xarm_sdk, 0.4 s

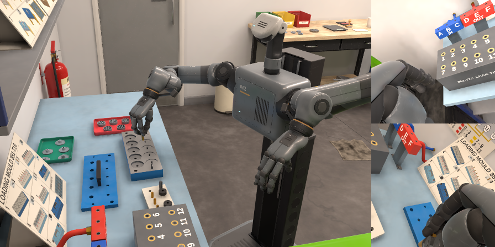R 542 -172 237, 3 1 -100, 96 29 4, 0, tips 17 37 123, 24 52 125, 6 54 125, -14 42 56. L 424 404 330, -1 0 -100, -100 -7 1, 96, tips 17 13 122, 29 -106 123, 6 -107 125, -18 -107 121. Base. Camera 1100 965 928, -49 -74 -46, -83 55 1
right.set_servo_cartesian([541.7, -171.9, 237.4, 178.0, 0.1, 106.9])
right.set_gripper_position(0)
right.move_thumb(16.8, 37.1, 123.1)
right.move_index(23.9, 52.1, 124.6)
right.move_middle(5.6, 54.2, 124.9)
right.move_ring(-13.5, 42.4, 56.4)
left.set_servo_cartesian([424.3, 403.8, 330.2, 179.6, 0.0, -85.8])
left.set_gripper_position(850)
left.move_thumb(16.9, 12.7, 122.0)
left.move_index(29.1, -106.0, 123.5)
left.move_middle(5.6, -106.9, 124.6)
left.move_ring(-18.0, -107.0, 121.0)
base.move(0.0, 0.0, 0.0)

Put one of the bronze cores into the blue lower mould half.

right.set_servo_cartesian([516.4, -264.8, 236.6, 177.2, 0.4, 106.9])
right.move_thumb(17.6, 46.9, 120.2)
right.move_index(23.9, 48.0, 123.2)
right.move_middle(5.6, 48.8, 122.3)
right.move_ring(-13.3, 41.7, 57.0)
left.set_servo_cartesian([424.2, 404.3, 330.2, 179.6, 0.0, -85.8])
base.move(-0.1, 0.0, 0.0)
